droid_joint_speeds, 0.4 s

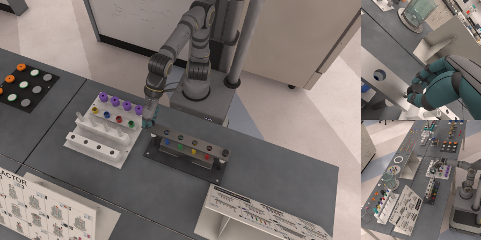R joints -16 -15 -21 106 -5 51 -1, 447 -44 194, 1 0 -100, 100 -7 1, 14, tips 13 25 104, 20 52 106, 5 53 104. Torso joints 377. Base. Camera 830 205 990, -47 -17 -86, -38 93 2

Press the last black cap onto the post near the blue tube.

[0.00, -0.02, -0.01, 0.07, 0.01, -0.07, -0.01, 1.00, 0.001, 0.008, -0.005, 0.000, -0.005, -0.003, 0.000, -0.003, -0.002, 0.000, 0.000, 0.000, 0.000]
